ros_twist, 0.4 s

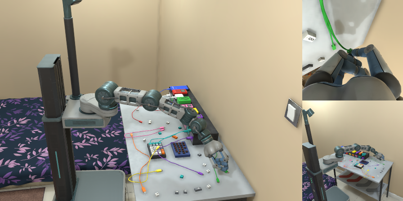R 794 -469 65, 50 -54 -68, 47 -50 73, 0, tips 0 21 128, 9 0 152, 0 -19 95, -9 0 152. Base. Camera 322 -1707 1115, 6 89 -46, 100 -6 2

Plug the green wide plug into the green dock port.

twist: {linear: {x: 0.007, y: 0.131, z: 0.178}, angular: {x: 0.17, y: 0.16, z: -0.01}}
gripper: {position: 0.000}
thumb: {thumb_x: 0.000, thumb_y: 0.000, thumb_z: 0.000}
index: {index_x: 0.000, index_y: 0.000, index_z: 0.000}
middle: {middle_x: 0.000, middle_y: 0.000, middle_z: 0.000}
ring: {ring_x: 0.000, ring_y: 0.000, ring_z: 0.000}
cmd_vel: {linear: {x: 0.000, y: 0.000}, angular: {z: 0.000}}
